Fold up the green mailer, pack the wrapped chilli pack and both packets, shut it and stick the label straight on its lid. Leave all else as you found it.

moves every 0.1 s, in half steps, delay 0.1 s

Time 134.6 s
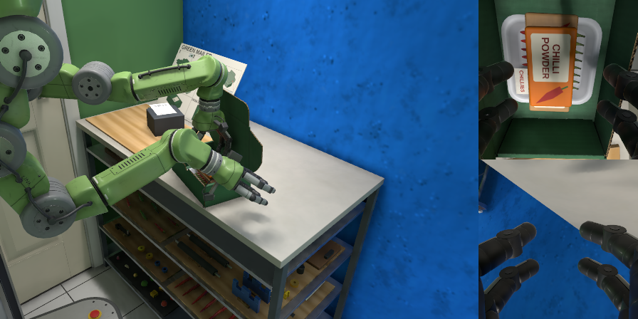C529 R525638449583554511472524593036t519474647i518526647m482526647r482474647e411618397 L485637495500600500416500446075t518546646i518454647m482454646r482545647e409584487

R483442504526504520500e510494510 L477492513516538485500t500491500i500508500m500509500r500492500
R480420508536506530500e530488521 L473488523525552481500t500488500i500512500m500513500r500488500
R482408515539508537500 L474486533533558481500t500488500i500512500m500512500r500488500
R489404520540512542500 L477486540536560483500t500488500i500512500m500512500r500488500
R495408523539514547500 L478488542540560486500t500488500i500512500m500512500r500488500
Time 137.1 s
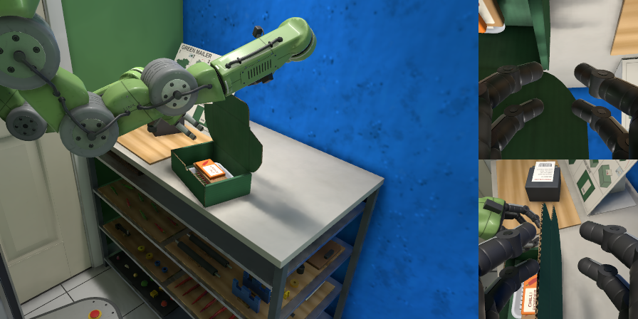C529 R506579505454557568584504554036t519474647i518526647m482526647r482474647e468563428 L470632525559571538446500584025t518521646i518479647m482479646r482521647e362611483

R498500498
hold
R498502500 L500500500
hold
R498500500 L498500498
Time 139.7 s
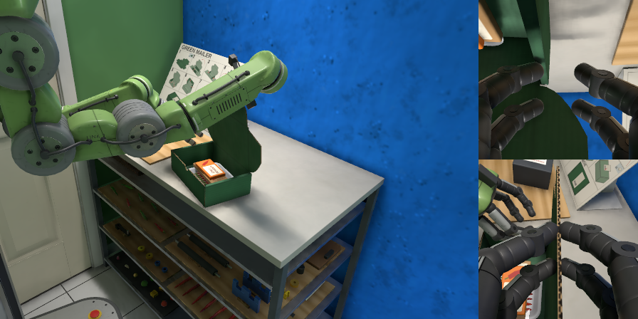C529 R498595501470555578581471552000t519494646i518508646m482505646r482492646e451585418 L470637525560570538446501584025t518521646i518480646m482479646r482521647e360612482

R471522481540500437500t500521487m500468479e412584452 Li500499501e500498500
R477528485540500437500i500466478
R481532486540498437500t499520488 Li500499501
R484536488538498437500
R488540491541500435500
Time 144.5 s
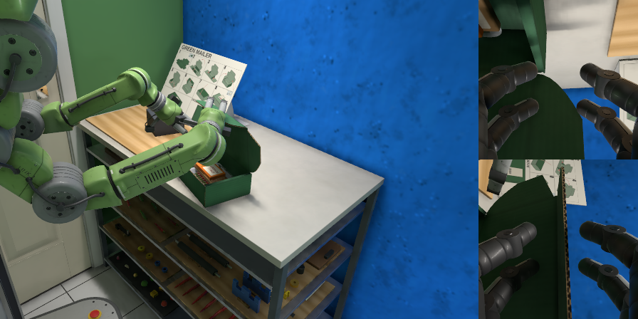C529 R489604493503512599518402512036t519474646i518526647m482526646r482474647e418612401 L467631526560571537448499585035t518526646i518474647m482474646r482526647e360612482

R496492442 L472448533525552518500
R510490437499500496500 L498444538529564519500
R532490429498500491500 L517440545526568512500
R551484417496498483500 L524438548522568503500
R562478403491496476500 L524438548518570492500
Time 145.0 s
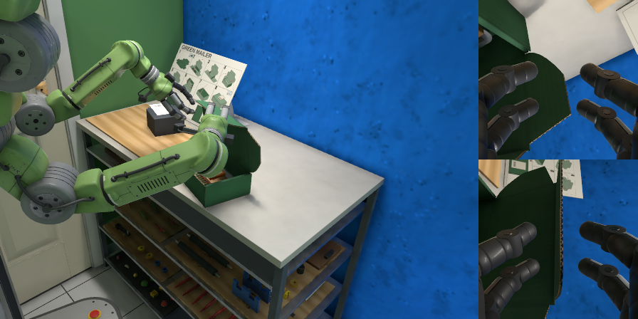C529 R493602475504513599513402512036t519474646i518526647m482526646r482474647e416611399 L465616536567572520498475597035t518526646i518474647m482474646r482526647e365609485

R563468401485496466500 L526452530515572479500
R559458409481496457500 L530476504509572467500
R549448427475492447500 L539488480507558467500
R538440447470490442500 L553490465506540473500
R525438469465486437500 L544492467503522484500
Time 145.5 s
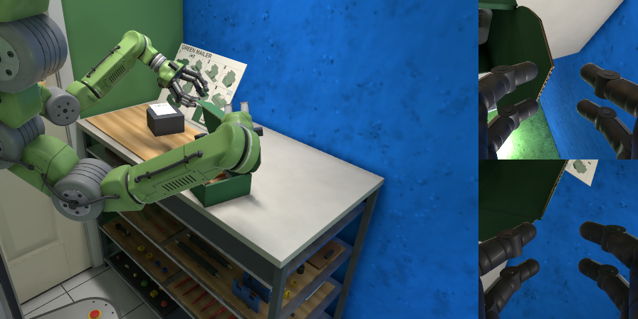C529 R508592452506528596475407529036t519474646i518526647m482526646r482474647e432607398 L475607538582555482545459580035t518526646i518474647m482474646r482526647e376607498

R514438485461482434500 L520496482501508494500
R504444493463478435500
R497452497466472433500
R495466497470466430500
R500484492479462430500
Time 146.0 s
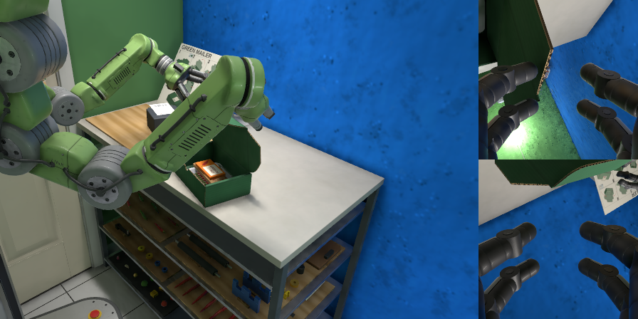C529 R511579449513552585422453541036t519474646i518526647m482526646r482474647e445599398 L479607535583551477548456576035t518526646i518474647m482474646r482526647e378607499

R507510495486460431500
R515534505494458433500
R519556525497462438500 L500498498
R520570547498468444500
R516578567494474452500
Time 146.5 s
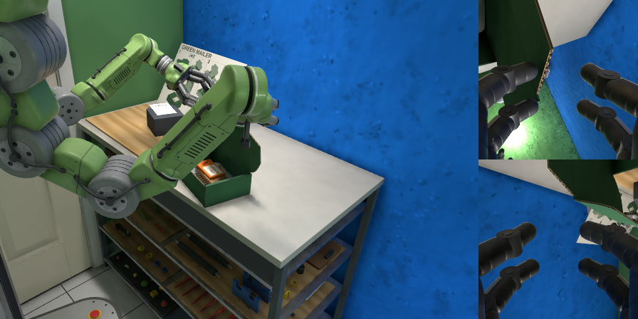C529 R515587452514551585401512510036t519474646i518526647m482526646r482474647e448604398 L480607535583551477548456576035t518526646i518474647m482474646r482526647e378607499

R513580583493478459500
R508572584493484468500
R506562575493488476500
R503542552495494485500
R499518522498498491500
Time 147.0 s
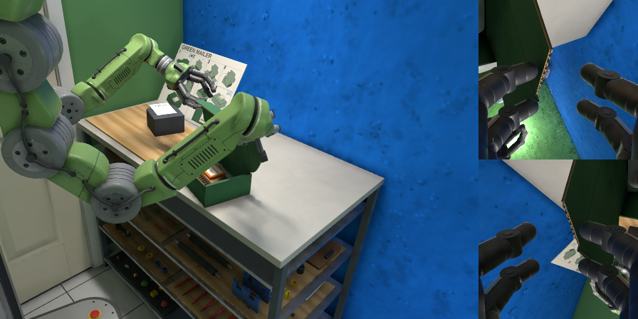C529 R518606472514552584409541490036t519474646i518526647m482526646r482474647e445613405 L479607535583551477548456576035t518526646i518474647m482474646r482526647e378607499

hold
hold
hold
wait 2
R498496500
hold
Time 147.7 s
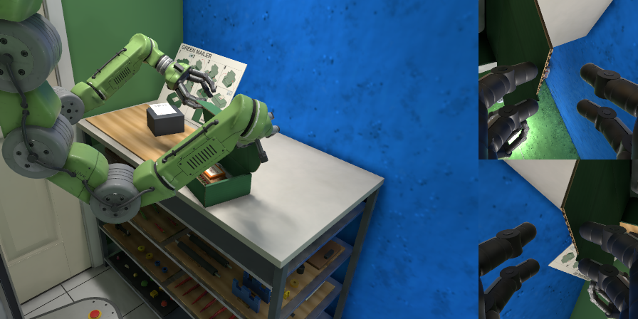C529 R518607473516552584410543490036t519474646i518526647m482526646r482474647e444614406 L479607535583551477548456576035t518526646i518474647m482474646r482526647e378607499

hold
R498500500i500499500r500501500 L496502499500500498500i500501500r500499500
R496514499502502502500t500505500i500495500m500496500r500505500 L496514499t500496500i500505500m500504500r500495500
R496528499502504502500 L496528499500498498500
R496538499t500505500i500495500m500496500r500505500 L496536499t500496500i500505500m500504500r500495500
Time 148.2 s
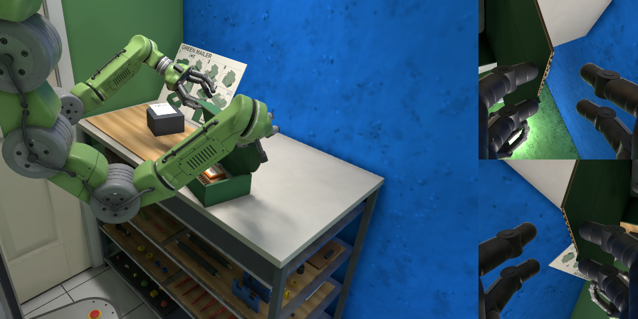C529 R518608473516552584410542491033t519475646i518525647m482526646r482475647e444614406 L479608535583551477548456576033t518525646i518476647m482475646r482525647e378608499

R496540499500502500500t500505500i500495500m500496500r500505500 L496540499t500496500i500505500m500504500r500495500
R498542498t500504500i500495500m500496500r500505500 L498542500t500496500i500505500m500504500r500495500
R498540498t500505500i500495500m500496500r500505500 L498540500t500496500i500505500m500504500r500495500
R498526500t500504500i500495500m500496500r500505500 L498524498t500496500i500505500m500504500r500495500
Rt500504500i500495500m500496500r500505500 Lt500496500i500505500m500504500r500495500
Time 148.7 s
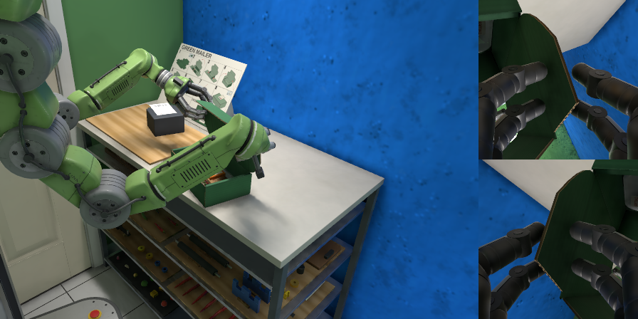C529 R518618473517552584410542492018t519484646i518517647m482519646r482483647e439617405 L479619535584550478547456576019t518518646i518483647m482481646r482517647e375611496

Rt500504500i500495500m500496500r500506500 Lt500496500i500505500m500504500r500495500
Rt500504500i500495500m500496500r500506500 L498498500t500496500i500506500m500504500r500494500
Rt500505500i500495500m500496500r500506500 Lt500496500i500506500m500504500r500494500
Rt500499500i500495500m500496501r500506500 Lt500496500i500506499m500504500r500494499
Ri500497500m500496501r500505500 Lt500496500i500501499m500504500r500499499
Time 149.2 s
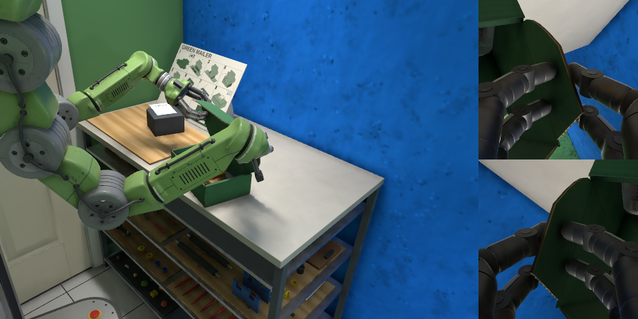C529 R518620473517552584410542492005t519490647i518510647m482514646r482491647e438618405 L479620535584550478547456576005t518512646i518490647m482487646r482510647e375611496

R496498499500504502500i500500499m500495500r500501499 L497500497498496502500t500501500m500504500
R487500495500518510500t500502500i500497499m500498499r500504499 L490500490490482506500m500502500
R477500493502534519500t500511496i500484493m500486493r500517492 L483500482482466508500t500491496i500515494m500512495r500485494
R471500494505542524500t500520490i500473485m500474485r500529483 L480500477478456507500t500480491i500527486m500523488r500473486
R470502497507544522500t500524486i500468479m500466478r500535476 L483502474476456505500t500474485i500532479m500532479r500466478
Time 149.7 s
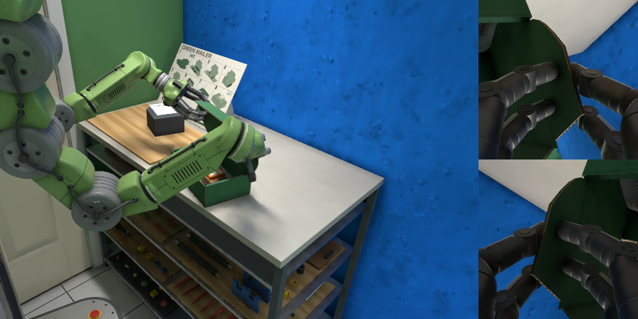C529 R516620473524553581406535505001t519489647i518506646m482510647r482494647e433619404 L478620533584553486538463585002t518511647i518493646m482490646r482508646e371612492

R473502502511544517500r500533477 L489502475478454499500t500476486r500469480
R474502507513546513500m500468480 L495502474481452494500m500531480
R476502509514548511500t500522488 L497504475483452492500
R475502511514548509500 L498502473484452490500m500530481
R475502513516546510500 L498502471486452491500
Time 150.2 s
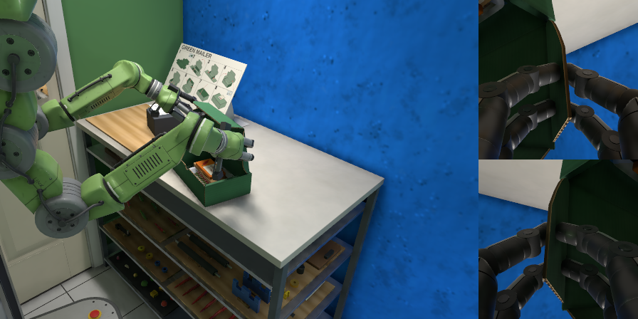C529 R510621472548552571413518546000t519491645i518504645m482508645r482495646e416621400 L475621528584552512497481598000t518508645i518495645m482492645r482505645e360612481

R475500513517546508500 L502502472486452489500
R478500518517548506500 L506500473487452487500
R479500520517546506500 L508500473487452487500
R481502520517544506500 L512500474487454487500
R482504518518540500500 L511502476489458483500
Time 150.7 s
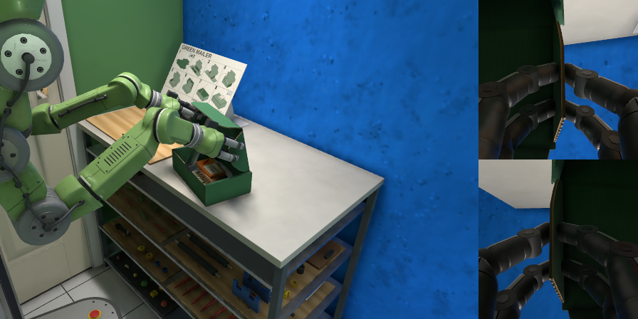C529 R505622475571548551440503580000t519492645i518505645m482508645r482495646e409621394 L475622523576548543453496588000t518507645i518495645m482493645r482505645e354612481

R478514505522524484500 L497512477504474474500
R473524492525508469500 L480522477518490465500t500479489i500532479
R469530483523498462500 L472530478525500462500
R469530481521496460500 L472532479528504465500
R476534487519496461500 L477534483528506467500
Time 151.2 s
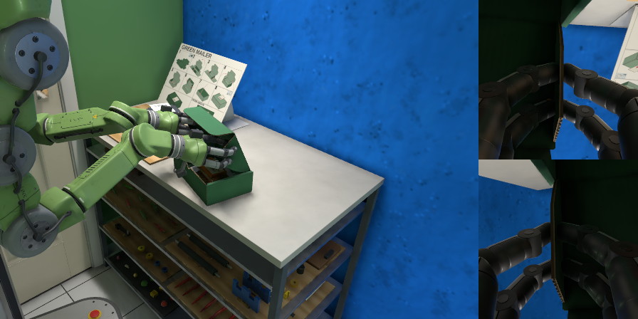C529 R501625474586526544457493590000t519492645i518505645m482508646r482495646e404622384 L472625518575527560436506577000t519507645i518495645m482493645r482505645e348616483

R482536490518496465500 L482536488525504469500
R485536493516496467500 L488534489523504470500
R488526497511496478500 L494524490516502481500
R491512502504496491500 L497508493508502492500i500533477r500470481
Rt500520489i500468478r500533478
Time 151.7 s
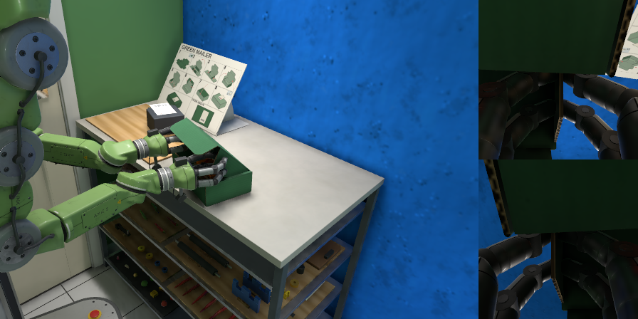C529 R496632471588494547452493588000t519492645i518505645m482508646r482495646e401622377 L468633516580495560440506580000t519507645i518494645m482493645r482506645e342621484

hold
Lt500483491i500529482m500525485r500473485
Lt500492497i500513494m500511495r500488495
L501500496t500501500i500500501m500499500r500500501
Li500499500r500501500
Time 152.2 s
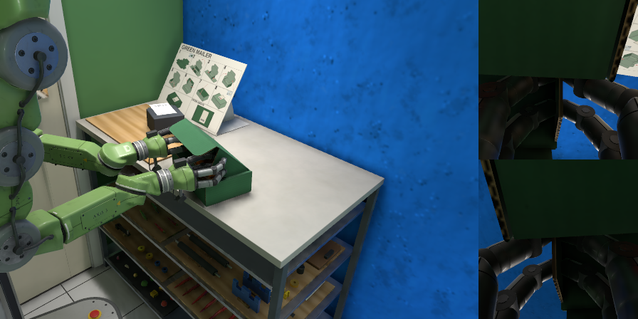C529 R496632471588493548452493587000t519492645i518505645m482507646r482495646e400622377 L467633515580493560441507580000t519507645i518494646m482493646r482506646e342621484

Lt500501499i500499499m500498500r500500499
Lt500501499i500498499m500497500r500500498
Lt500503500i500495500m500495500r500503499
Lt500511500i500488500m500489500r500511499
Lt500519500i500483501m500484501r500519500
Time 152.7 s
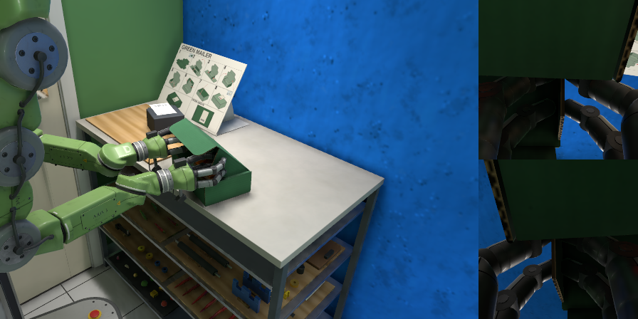C529 R496632471587494548452493587000t519492645i518505645m482508646r482495646e400622377 L467633515580493560441506580005t519512646i518491646m482490645r482511646e342621484

L486500489t500522499i500482500m500483501r500521499
L466502476t500512500r500512500
L455504470t500501500i500494500r500503500
L454502467t500496501r500499501
L450504465
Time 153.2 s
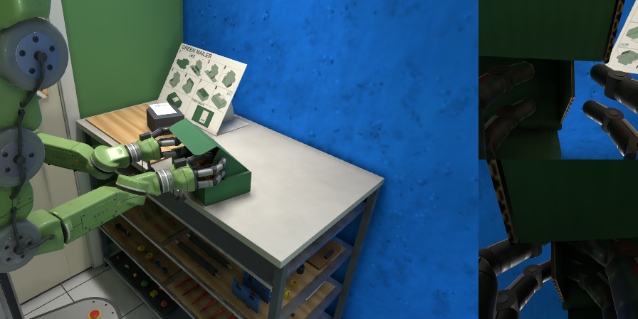C529 R496633471587494548451494587000t519492645i518505645m482508646r482495646e401622377 L462633511580493560441506580046t519533646i518471646m482471646r482532646e338620487

L447504462i500499500
L443506459
L442504457
L460488467485500501500
L488464481465500502500
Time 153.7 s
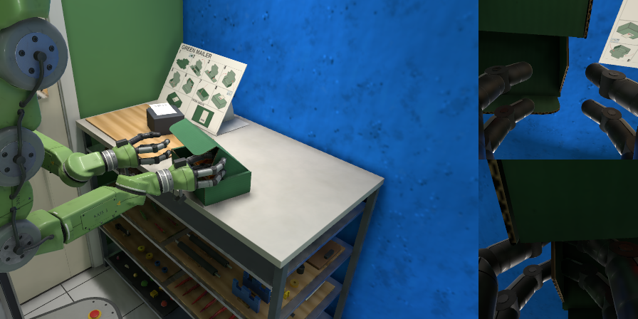C529 R496633471587494548451494587000t519492645i518505645m482508646r482495646e401622377 L447634500580493559441506580044t519530647i518470646m482470646r482530647e333617499

L511446488446498504500
L521436488433496506500
L529432488429494507500
L535434489428492509500
L539440490428488511500
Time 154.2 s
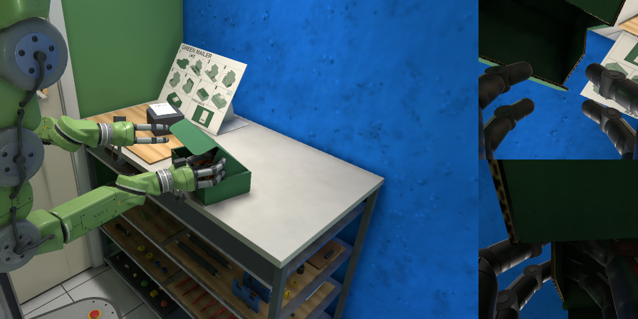C529 R496633472587494548451494587000t519492645i518505645m482508646r482495646e401622377 L449622496578526556438541567044t519530647i518470646m482470646r482530647e334614498

L545446489428484513500
L550454486429478515500
L554462485433472518500
L558472480438464521500
L561480474443458526500
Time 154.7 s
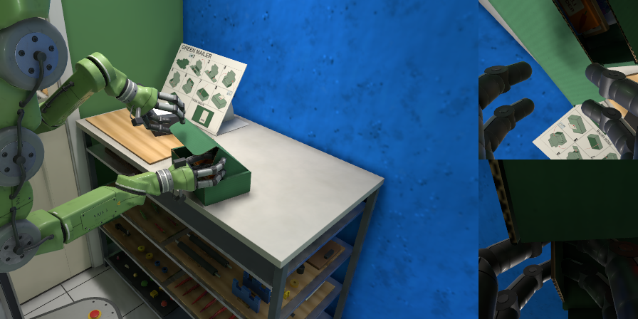C529 R496633471587494548452494587000t519492645i518505645m482508646r482495646e401622377 L461610493564566539424562518044t519530647i518470646m482470646r482530647e361613483

L561490473449454528500
L561500473453452529500
L552512477459456526500
L542518485467464521500
Ri500468477 L524516491479478512500
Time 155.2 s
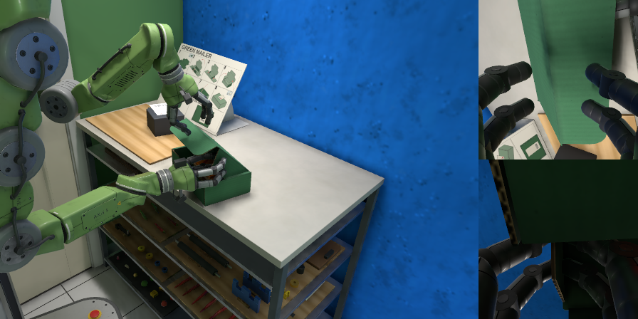C529 R496633471587494548452494587000t519492645i518505645m482508646r482495646e401622377 L477609486531592522417538460044t519530647i518470646m482470646r482530647e393593479

L507508495491492504500
hold
hold
hold
hold
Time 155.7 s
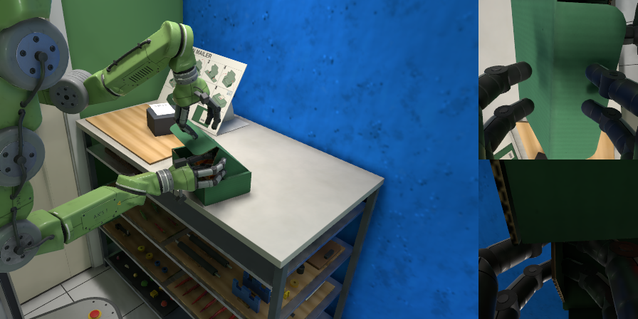C529 R496633471587494548452494587000t519492645i518505645m482508646r482495646e401622377 L480611484524596516419529448044t519530647i518470646m482470646r482530647e398588480

Rt500512495i500479488m500480490r500521489 L499522506
R496498499t500502499i500496498m500496498r500504498 L498538510500500498500
Rt500499500i500501500m500501500r500499500 L497530505
Rt500499500i500501500r500499500
Rt500498500i500501500m500501500r500499500
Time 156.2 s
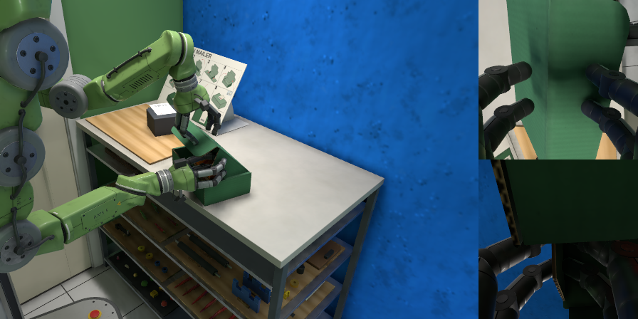C529 R496633471587494548452494587000t519491645i518506646m482510647r482494647e400622377 L481616486525596516419529449044t519530647i518470646m482470646r482530646e397592480

Rt500498499i500502499m500502499r500498499
Rt500493500i500509500m500506499r500491499
R494498499t500493501m500506500r500490500
R478500489t500496501i500507501r500492500
R460502477r500497501
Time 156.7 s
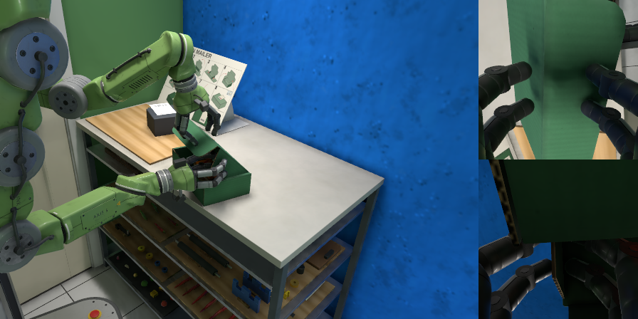C529 R495633471587493548452494587014t519484646i518513646m482515646r482487646e401622377 L481616486525596516419529449044t519530647i518470646m482470646r482530646e397592480

R451504473
R451502473
R459502464
R471502453
R487502438
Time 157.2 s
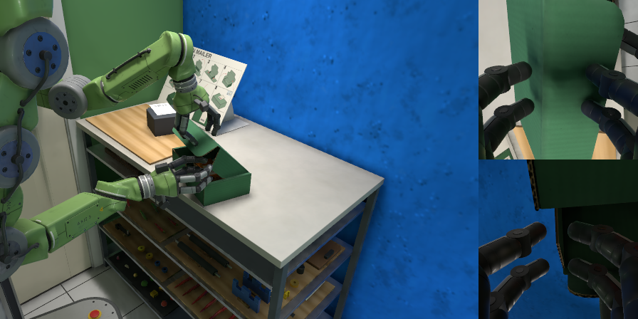C529 R484634464587494548452494587017t519483646i518516646m482517646r482483647e400618365 L480616486525596516419529449044t519530647i518470646m482470646r482530646e397592480

R499494430
R499460449500502498500 L494506499503500495500
R497422475500504500500 L489510495507500487500
R501388488502508502500 L487514495509500486500r500501501
R505368489501512506500 L487514493509500486500
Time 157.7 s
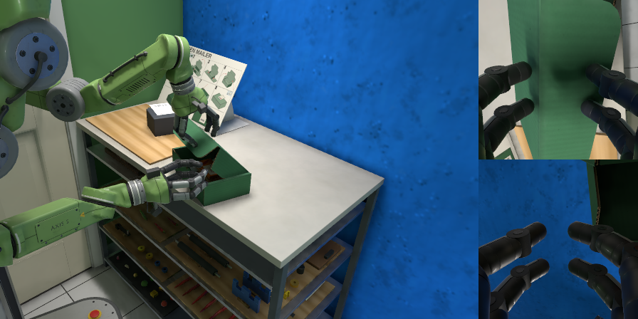C529 R483626450588494547453494588017t519483646i518516646m482517646r482483647e388611357 L480617485529594518421534449044t519530647i518470646m482470646r482530646e394595480

R510364490501516515500e526486495 L489514494509500486500
R516366493501518525500 L489514495509500486500
R522376501502520535500 L492510498
R525388508507520543500 L496506499503500497500m500502500
R533398516514516550500
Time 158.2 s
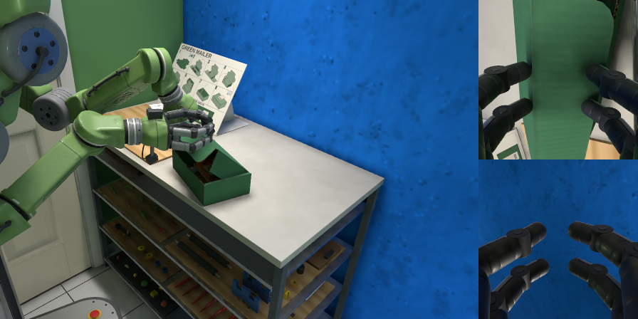C529 R487591447594510534468485594017t519483646i518516646m482517646r482483647e395611362 L478620484539588525425547452045t519530647i518469646m482469647r482530647e386601479

R544408524518512557500
R554422532520502558500 Li500501501m500503500
R564434536522492556500 Lr500500499
R569454542523478552500 Li500501500
R570474546523464546500 Le506516499
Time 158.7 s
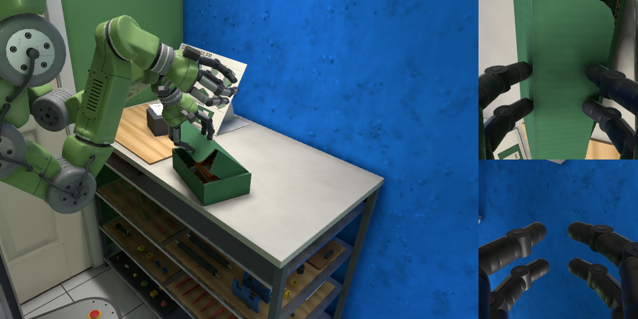C529 R500570454581548533487459590017t519483646i518516646m482517647r482483647e422606407 L478620484540588526426547452045t519530647i518469647m482469647r482531647e386601479

R566498553520452539500
R563518559517446534500
R556540563512446529500 Lm500503499
R549558568507446526500
R536578567503450523500
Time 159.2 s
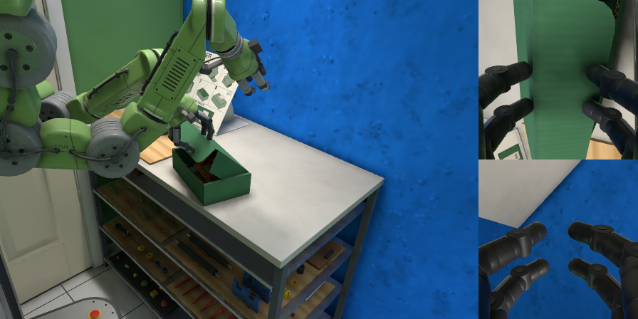C529 R517571470539564567471440574017t519483646i518516646m482517647r482483647e445589411 L478620484540588526426547453044t519530647i518470647m482470647r482531646e387603479

R526594567501456523500
R515608563499462522500
R505616561498468520500
R498624555496474520500
R491630549494478519500 Lt499499500
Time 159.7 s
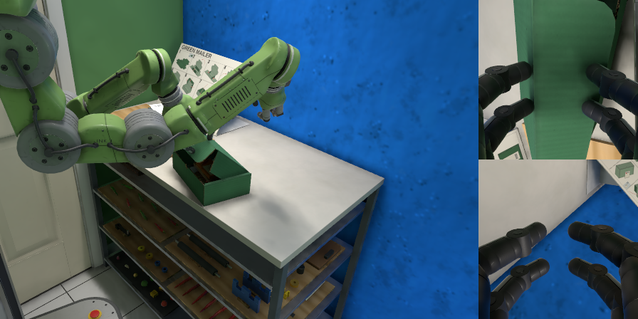C529 R523595487496568574457433560017t519483646i518516646m482517647r482483647e460586416 L478620484539588526426547453044t519530647i518470647m482470646r482531646e386603478

R486634546492482519500
R480636543490484518500
R475638540488488518500 Lt500499500
R474636533488490518500
R476620527488494516500 Lm500503500
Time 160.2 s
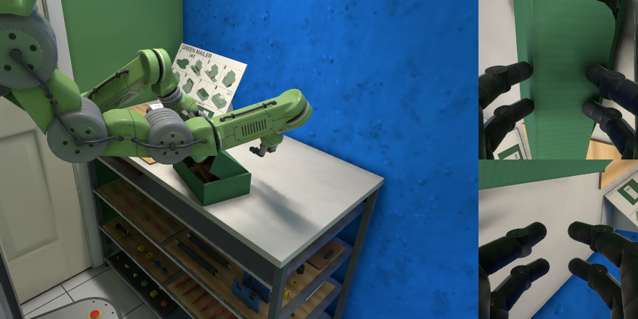C529 R520629498472570566458429557017t519483646i518516646m482517647r482483647e468588424 L478620484540588526426547453044t518530647i518470647m482470646r482531646e386603478

R477598522491496512500
R481560512
R489526504496500501500 Lt501500500
Lm500502500
hold
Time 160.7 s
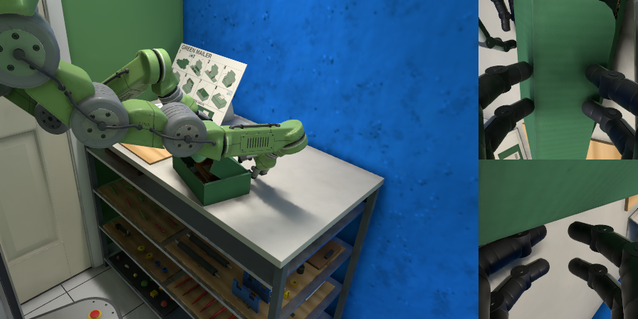C529 R516649503462570560462429559017t519483646i518516646m482517647r482483647e473587430 L478620484539588526426547453044t518530647i518470647m482470647r482531646e386603478

hold
hold
R496502499
hold
R496500501
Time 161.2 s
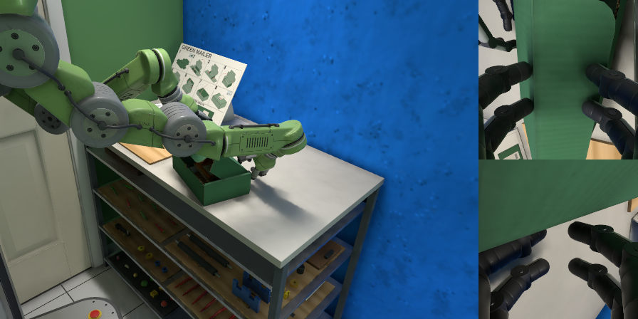C529 R516650503462571560462429560017t519483646i518516646m482517647r482483647e473587430 L478620484539588526426547453044t519530647i518470647m482470647r482531646e386603478

hold
R496498499 Lt499500500
hold
R495498495500502500500 L498508502500502498500
R489500485500504500500 L500520502503506495500
